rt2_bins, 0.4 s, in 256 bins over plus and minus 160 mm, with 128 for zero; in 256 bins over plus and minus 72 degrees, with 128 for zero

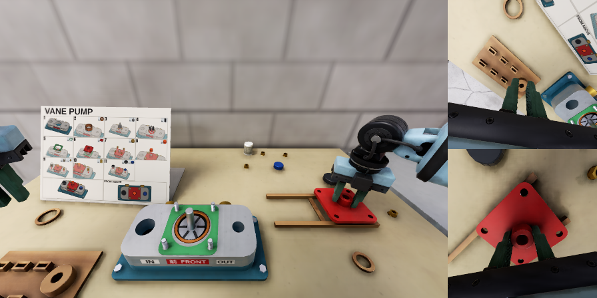R 553 -344 51, 0 0 -100, -49 -87 0, 34. L 442 385 186, 1 0 -100, 50 -87 0, 14. Base. Camera 236 -1 408, 86 0 -51, 0 -100 0

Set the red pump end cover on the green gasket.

0 114 188 160 128 128 128 255 128 128 128 128 128 128 223 128 128 128
